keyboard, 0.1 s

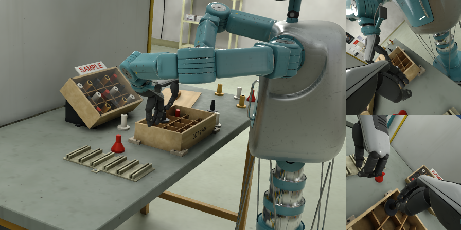R 9 482 1613, -5 100 1, -98 -5 20, 6, tips 15 37 124, 23 58 125, 6 58 125. L -26 496 1476, 0 100 0, -47 0 -88, 15, tips 15 -31 125, 23 -62 125, 7 -62 125. Base. Camera 628, 2 30 95, 100 -8 0

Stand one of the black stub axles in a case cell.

R> x6
